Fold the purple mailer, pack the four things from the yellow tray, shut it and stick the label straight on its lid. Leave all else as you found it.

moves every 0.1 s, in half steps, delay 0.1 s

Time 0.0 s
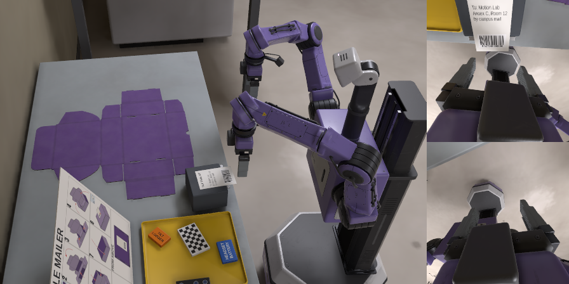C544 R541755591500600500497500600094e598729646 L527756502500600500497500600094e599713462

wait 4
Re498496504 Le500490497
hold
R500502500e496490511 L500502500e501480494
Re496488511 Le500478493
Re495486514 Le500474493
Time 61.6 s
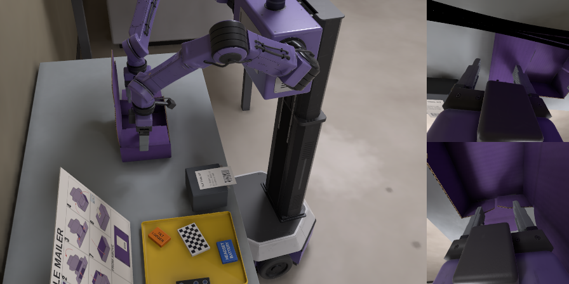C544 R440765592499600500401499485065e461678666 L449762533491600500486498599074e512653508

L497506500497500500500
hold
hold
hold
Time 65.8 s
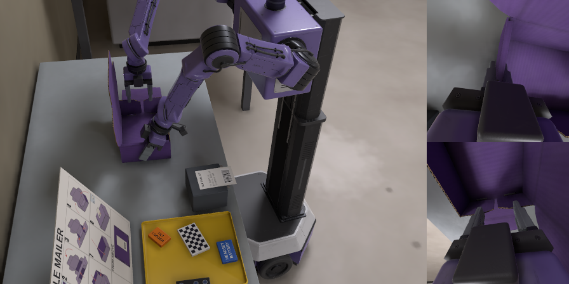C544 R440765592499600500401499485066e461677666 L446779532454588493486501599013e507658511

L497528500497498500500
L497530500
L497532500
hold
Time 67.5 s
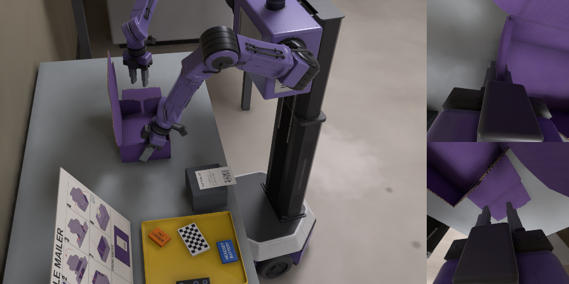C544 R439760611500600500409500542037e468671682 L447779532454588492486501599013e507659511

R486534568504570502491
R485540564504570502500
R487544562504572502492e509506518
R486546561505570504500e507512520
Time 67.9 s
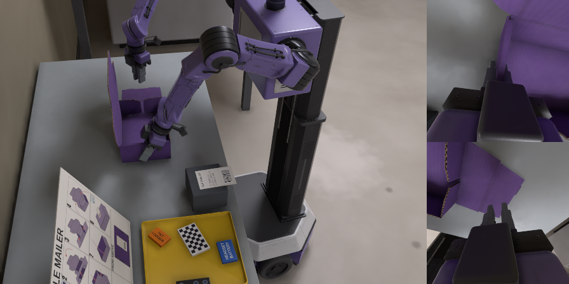C544 R437764622499600501432498573018e471671688 L447779532454588492486501599013e507659511

R487548560505570504496
R488546557505564504500
R488540551504558502495
R490532540504546502500
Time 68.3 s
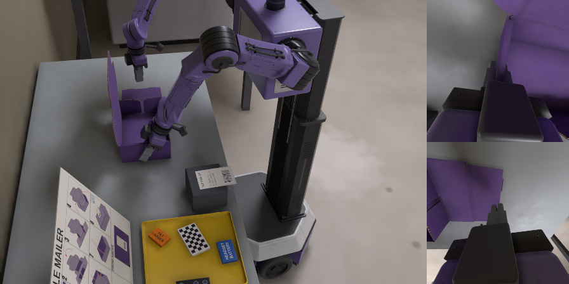C544 R435771631498600504464495593002e472673690 L447780532454588492486501599013e507659511

R493522528503532500500
R494514515503518500500
hold
R497504502500504500500
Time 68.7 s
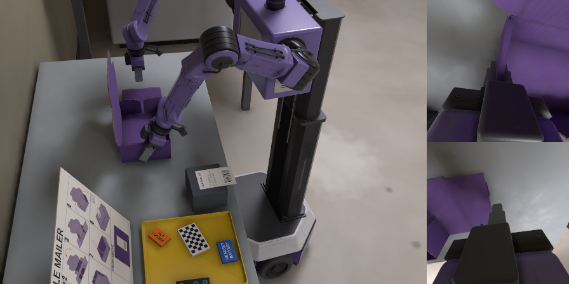C544 R434775636499600506484494598000e472673691 L447780532454588492486501599013e507659511

hold
hold
hold
R500520497500514500500
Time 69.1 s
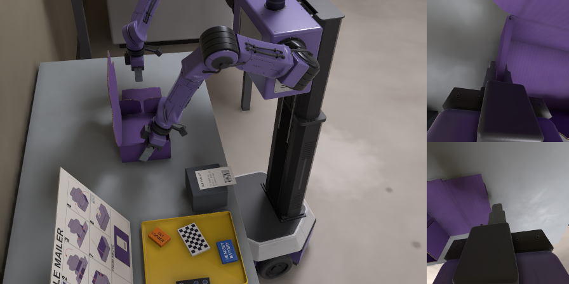C544 R434775637499600506486494599000e472673691 L447780532454588492486501599013e507659511

R500538497500528500500
R500546497500528500500
R499540498e486518485
R499528498e492514493
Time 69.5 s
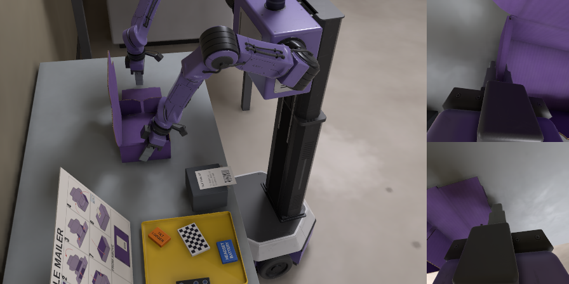C544 R434780636499600507497493600000e470674689 L447780532454588492486501599013e507659511

Re496510498
R500508493
R499502488
R499500486500500497500
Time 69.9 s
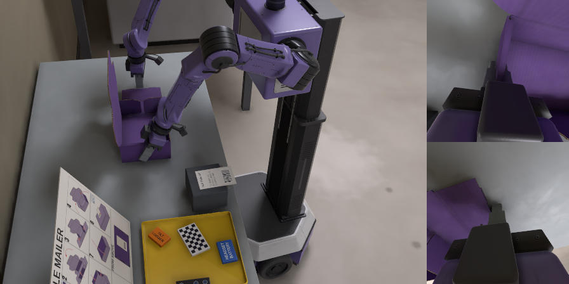C544 R435783636499600507499493600000e469676688 L447780532454588492486501599013e507659511

R500500487501502494500
R498500491502502489500
R498498494502502483500
R498498494501500472500
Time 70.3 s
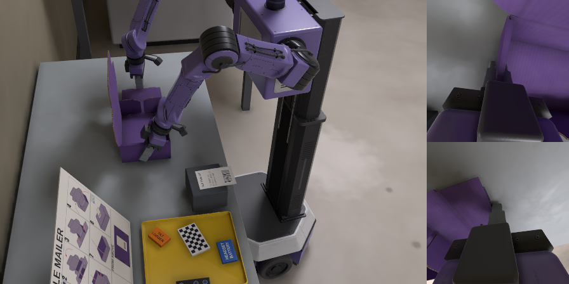C544 R435783634503600507500493600000e468676686 L447780532454588492486501599013e507659511

R499496496500500463500
R499496496496502455500
R501496494495500454500
R500496493491490464500e487534482
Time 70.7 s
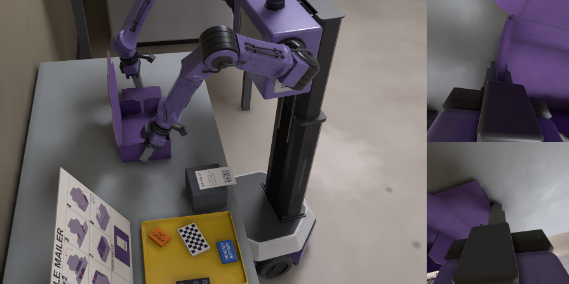C544 R435782634522597508499492600000e466678682 L447780532454588492485501599013e507659511

R498496491486476478500
R498496491483468488500
R500496493484466495500
R499492496483476500500
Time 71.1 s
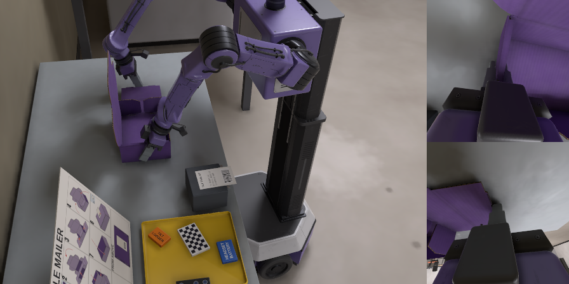C544 R435781634533594505486499599000e464682680 L447780532454588492485501599013e507659511

R501488494480486507500
R500480493475496514500
R500472490473500518500
R499466486468504521500
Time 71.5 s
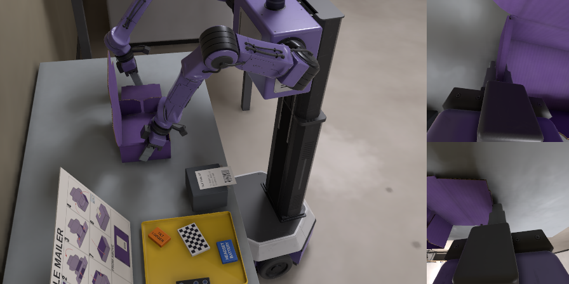C544 R435779634529596498479509597000e466682685 L447780532454588492486501599013e507659511

R501462482466504521500e547502577
R500460477464508522500e551510579
R501458472462510523500
R502452463464512522500
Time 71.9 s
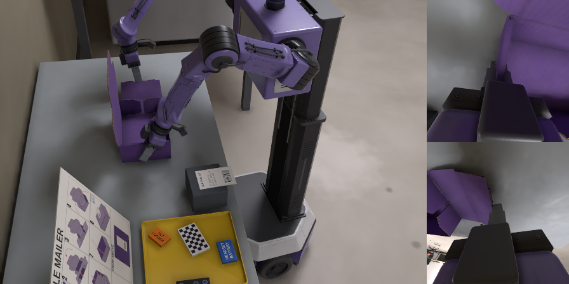C544 R435773631517597480480523595000e473682696 L447780532454588492486501599013e507659511

R504448455467514520500
R505442446475514514500
R507440440486512508500
R508442431494508505500
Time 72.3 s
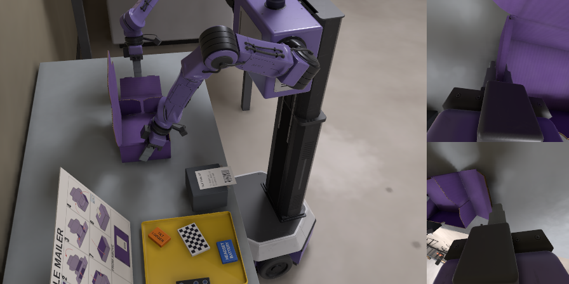C544 R435765625505593464484536592000e480683705 L447780532454588492486501599013e507659511

R509446426
R508452424498502504500
R508456424498502504500
R508464427496502505500e479478466
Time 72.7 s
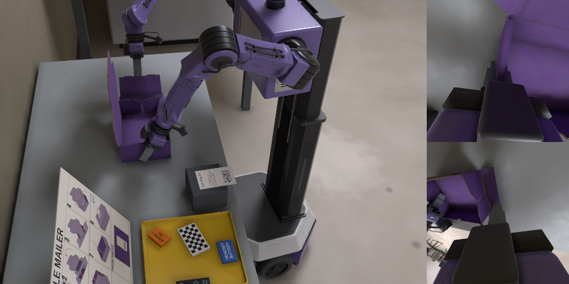C544 R437757614502593463486537592000e478678702 L447780532454588492485501599013e507659511

R508472427498502507500
R506482431
R506488435499500506514
R504496442504500505508
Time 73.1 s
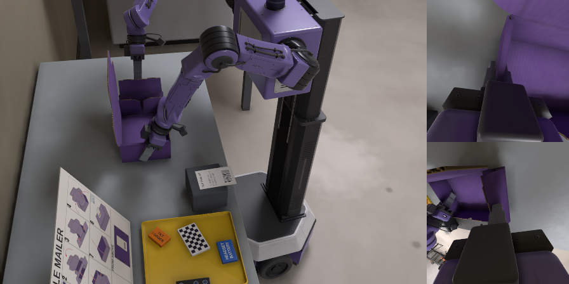C544 R438752603499593462485537592000e475674696 L447780532454588492485501599013e507659511

R504504449508500504507
R503510460515502504500
R502514469518502504512
R500518477522502503500e480480440
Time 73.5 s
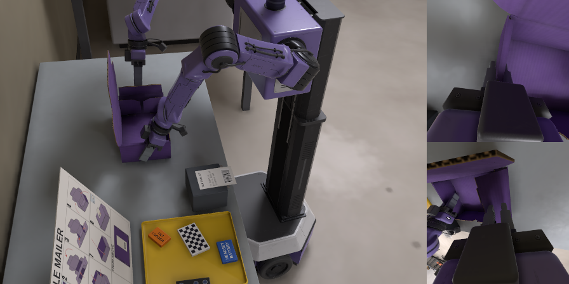C544 R439752596496594467485532593028e471670687 L447780532454588492485501599013e507659511

R501520482522500503513
R500524487525500504500
R500526490525500504513
R499530496527500502500
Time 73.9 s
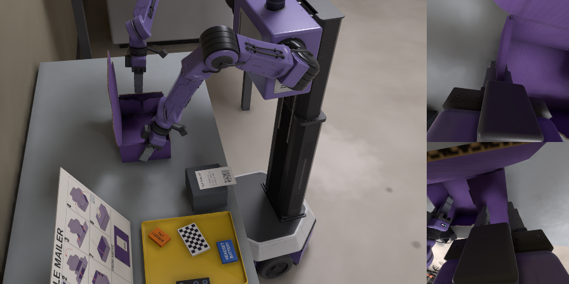C544 R440755593494597479485520597054e468667678 L447780532454588492485501599013e507659511

R499532498528502504520
R499536498527502502500
R498536497525500504500
R498530497
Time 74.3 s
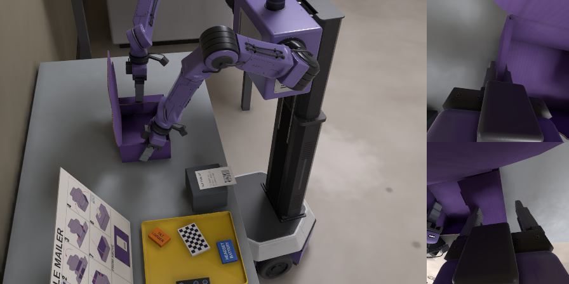C544 R440759592492599493486506599074e466664668 L447780532454588492485501599013e507659511

R498518497
hold
hold
hold
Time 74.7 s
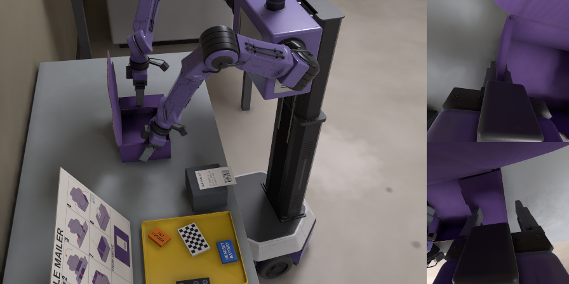C544 R440762592491600498485501599074e465664662 L447780532454588492485501599013e507659511

R501504492502500503492e498500487
R504510485504500509500e499496476
R501524484503500520500e500492467
R497540490500500533500e502490463
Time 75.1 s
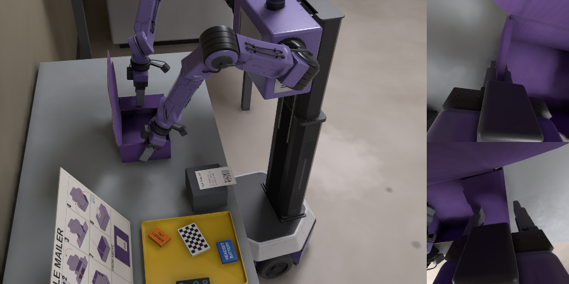C544 R440763591489599499485499599066e465664661 L447780532454588492485501599013e507659511

R493552500497500540500e502490463
R488558507494500542500
R486562511494500542500
R484558512493498540482
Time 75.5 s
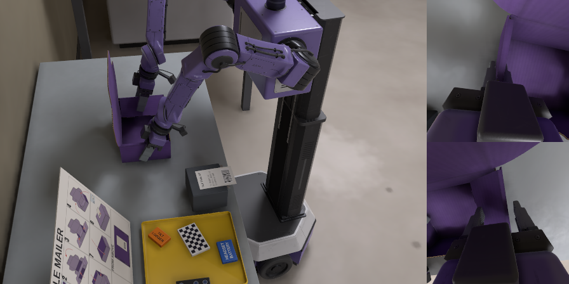C544 R439770591468595498486498599066e465663655 L447780532454588492485501599013e507659511

R487544510494498529500
R493530508498498517469
R495518506
R498516507501500502487
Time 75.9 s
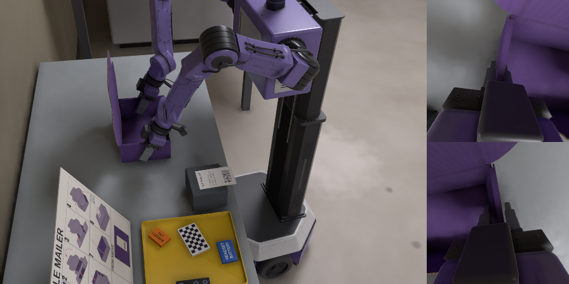C544 R438776592454589495486498599032e465664650 L447780532454589492485501599013e507659511

R496518508
R496522508 L496512498
R498526507
R498528507
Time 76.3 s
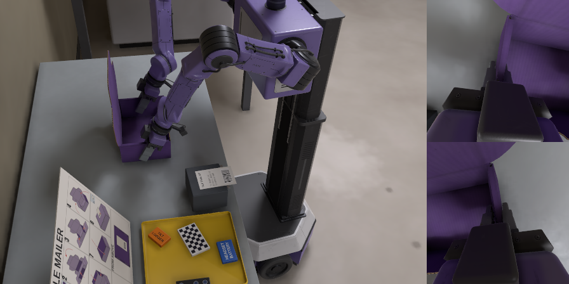C544 R438776592453588493486500599022e464665650 L447780532454589492485501599013e506659512

R498528507
R496524508504502499490
R496518505504502499490
R497518502504500499492
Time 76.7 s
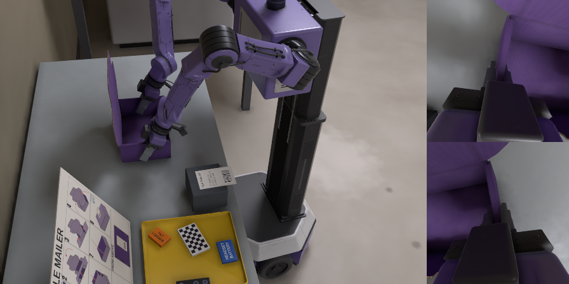C544 R438778592453588493486500599016e464666650 L447780532454588492485501599013e507659511

R497520502504500499492
R497524500
R497528500
R497530500
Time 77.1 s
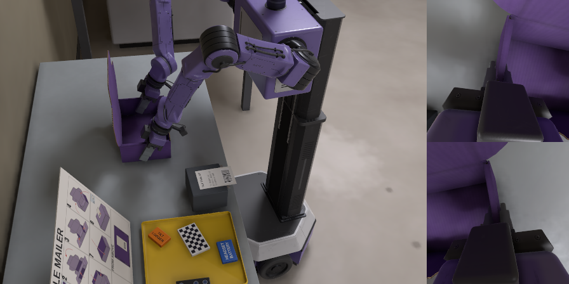C544 R438778593453588494485499599013e464666650 L447780532454588492485501599013e507659511

R497534500
R497534500
hold
R497530500
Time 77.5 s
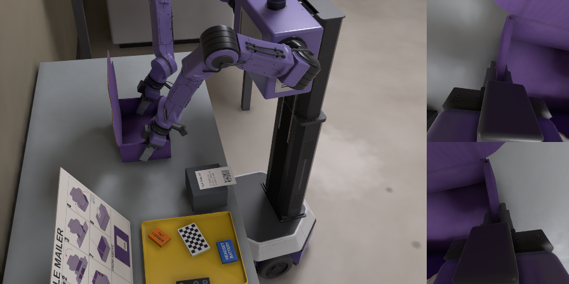C544 R438779593453588494485499599014e464666649 L447780532454588492485501599013e506659511

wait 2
R497528500502502499514 L496512498497500500515
R497528500502502499512 L496512498497500500512
R494524499
hold
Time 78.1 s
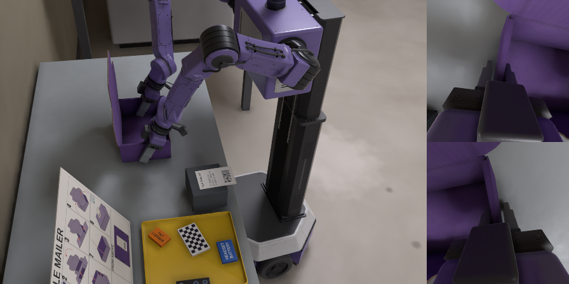C544 R438780593455589494485499599025e464667649 L447780532455589492485501599025e506659512

R493518500 L494508499
R492502499503502500500 L497494500499498496500
R492484499504502495500 L497478500502500489500e503458568
R492466499503502490500 L494460499504498485500e509444583
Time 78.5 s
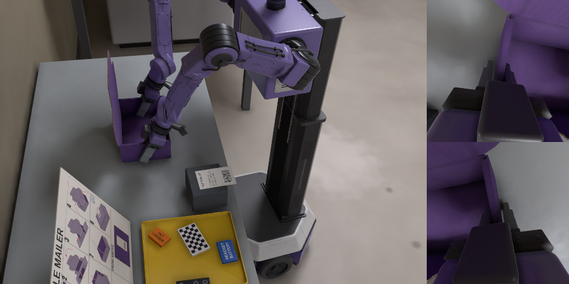C544 R438780593456590494485499599025e464667649 L447780532456589492485502599025e506658513

R493450500502500486500 L490444500504500485500e520450537
R500426503502500476500e514464545 L492422503504498479500e536472448
R503404500502500469503e517464560 L498406501507500470506
R501388504505492466500e518468574 L509400486506510465500
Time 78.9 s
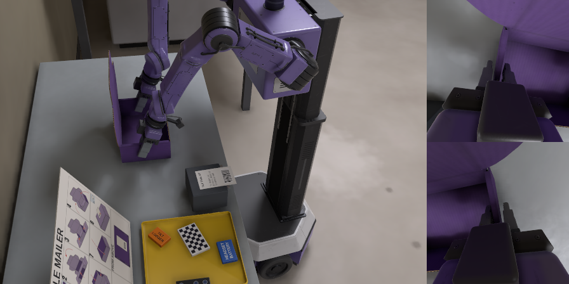C544 R437774593463593496486499599025e465662653 L446773532464593492485502599025e509651519

R499384516505482466505e520474580 L522406463506524468512
R492400549507470472500e520488597 L532432433502536476500
R488424584508460477504e522504613 L544464405500544483508
R483444610507454480500 L553492383498550487500
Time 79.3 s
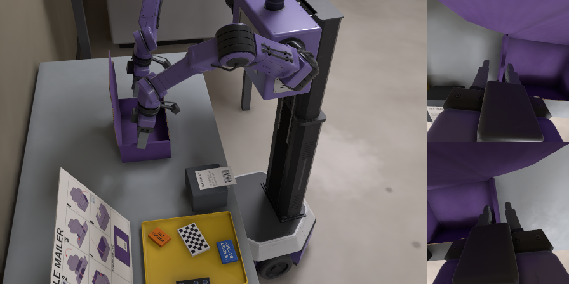C544 R437757595479598497479499598033e468658665 L448758527478598497494502600039e518651500

R481454622507450482503 L554510372496552488508
R477456627508448484500 L555516366496552491500
R479456628508448484500e541530604 L555516366496552491508e580548420
R477456630510448483500e542532593 L556514368494552492500e582550426
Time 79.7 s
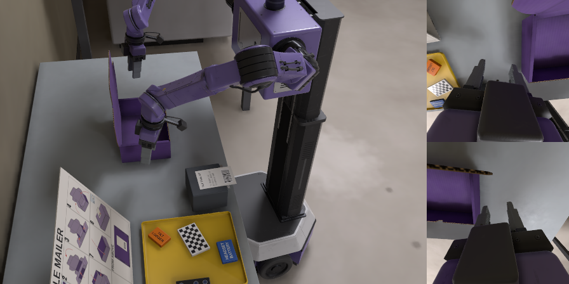C544 R434748613490599496455499589040e473660684 L456757508485599501521502598055e530657484

R479456628510448483500e540532580 L559512368494552492508e579552436
R484466599508460487500 L559512368494552492500e578550447
R491480562 L559512368496552491500e574548455
L562516369496552491500e570548463
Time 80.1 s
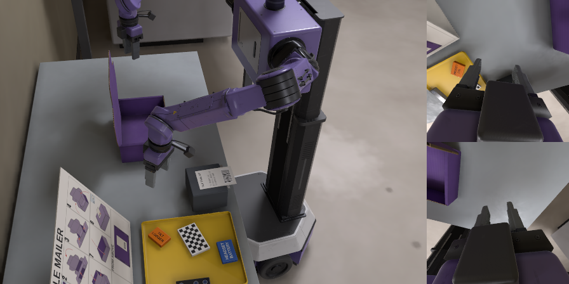C544 R430741632499600499433500574040e480665698 L465759488489599502547503588071e543664473

L567518370496552491500e566548468
L574524375494552492500e567548472
L579528381493552490500e565550476
L581534395494550492500
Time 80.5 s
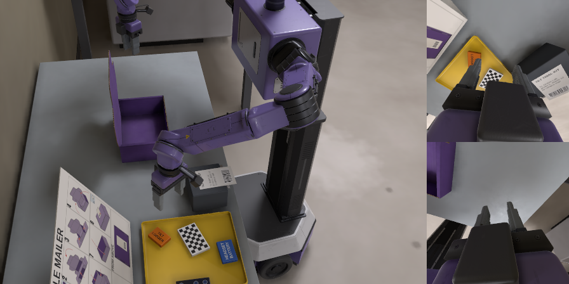C544 R430740635500600500429500571040e481666699 L474762468494600503570502571071e554672467

L577536410494544492500
L563532430495536494500
L547524450496526495500
L528514471498516497500
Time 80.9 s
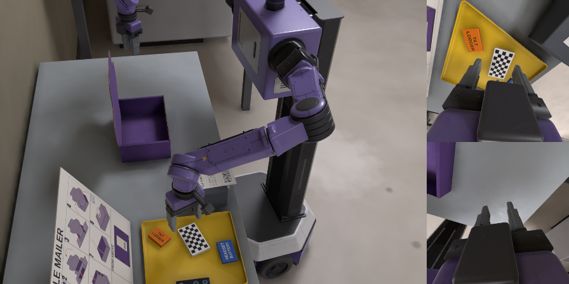C544 R430740635500600500429500571040e481666699 L486767452498600501586501551071e564680465

hold
hold
hold
hold
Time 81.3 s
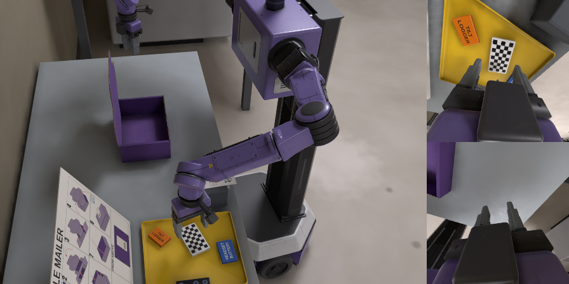C544 R430740635500600500429500571040e481666699 L490769449500600500589500545071e566681464

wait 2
L502500499
R501498502 L503498500
L504498499
L503498500
hold
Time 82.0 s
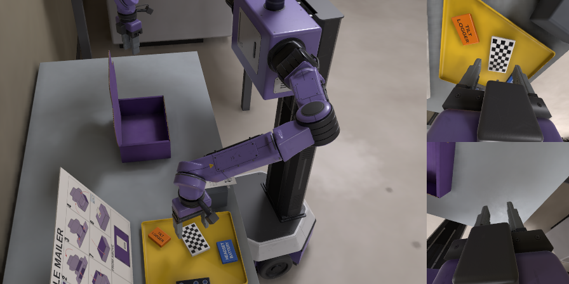C544 R430740635500600500429500571040e481666699 L490768449500600500589500545071e567682464

hold
L501504502
L504524505
L506546508
L508556507
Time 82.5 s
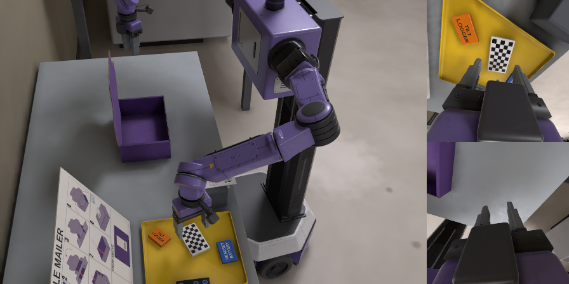C544 R430740635500600500429500571040e481666699 L491769449500600500589500545071e567682464

L504554505
L501548502
L500542500
L500530500
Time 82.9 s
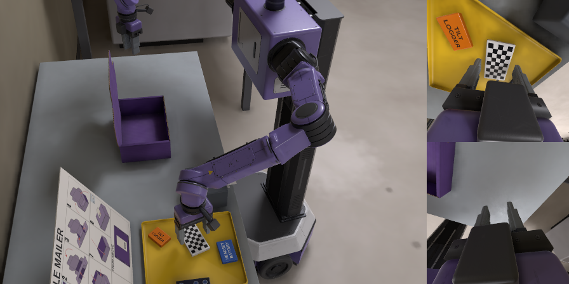C544 R430740635500600500429500571040e481666699 L491778450500600500589500545071e564682464

hold
hold
hold
hold
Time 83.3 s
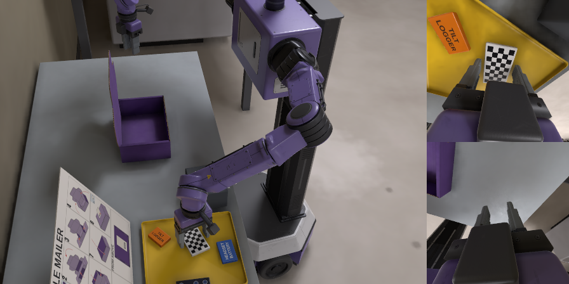C544 R430740635500600500429500571040e481666699 L491781450500600500589500545071e562683464

L500500500500500500480
hold
hold
hold
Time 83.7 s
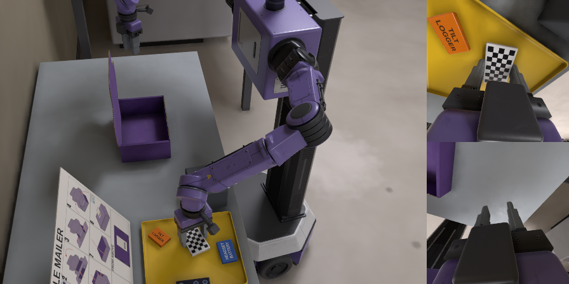C544 R430740635500600500429500571040e481666699 L491781450500600500589500545057e562683464

hold
L500500500500500500493
L500500500500500500504
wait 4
L500470500500498500500
L498440504500496500500
L488408524500486500500e536488501
L477394550500476500500e524482502
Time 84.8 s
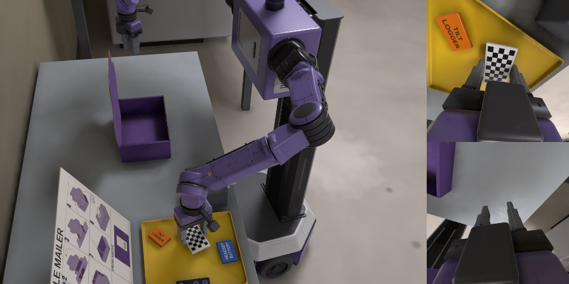C544 R430740635500600500429500571040e481666699 L491776450500600500589500547057e563682464

L461402579500468500500
L449418603500464500500
L441440619499464498500
L440456630502462499500
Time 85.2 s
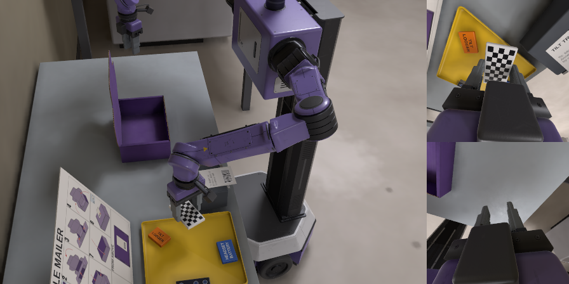C544 R430740635500600500429500571040e481666699 L485762462499600500580501561057e565678465

L442468636502462499500e418436531
L444478639502462499500e413442537
L447484642500462500500e410446543
L448490644501462502500
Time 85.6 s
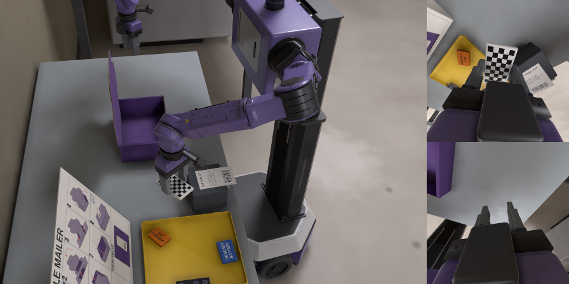C544 R430740635500600500429500571040e481666699 L476757482500600499565500576057e552667469

L449492646501464502500
L450496647503464500500
L452498646503462500500e403464575
L453500648501462502500e405472581
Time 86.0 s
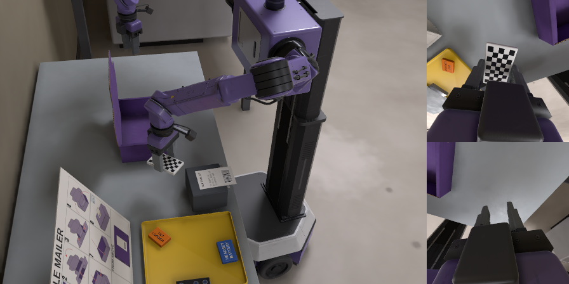C544 R430740635500600500429500571040e481666699 L468756505500600499549501587057e538659478

L453502648501462502500e410478587
L453502648501462502500e412482596
L453502648501462502500e415488601
L454502649501462502500
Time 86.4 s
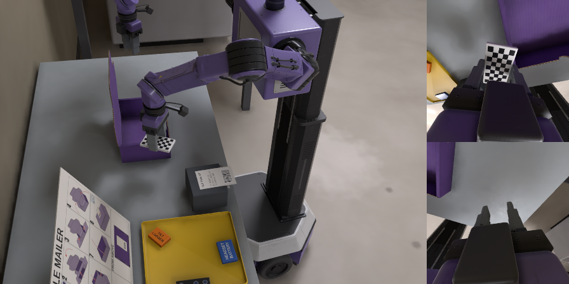C544 R430740635500600500429500571040e481666699 L461756527500600499530501595057e523655492

L453502648503462500500
L453502648503462500500
L451504649501464502500e441514614
L452504646501464502500e448520614
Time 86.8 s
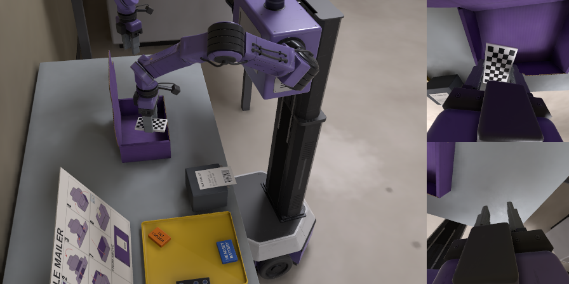C544 R430740635500600500429500571040e481666699 L453757550501600499510501600057e511654509

L456502638501466502500e455528606
L459502623501468502500
L470500597501476502500
L479500568501484502500
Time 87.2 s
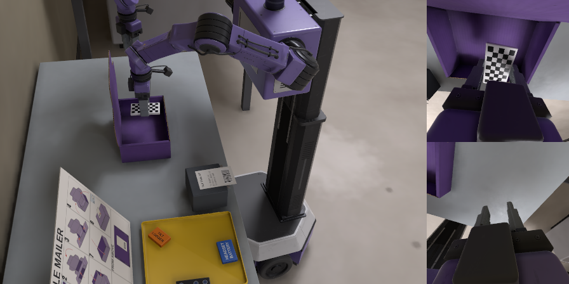C544 R430740636500600500429500571040e481666699 L447757570501600499491501600057e504657526

L487500540501490502500
hold
L498498507
hold
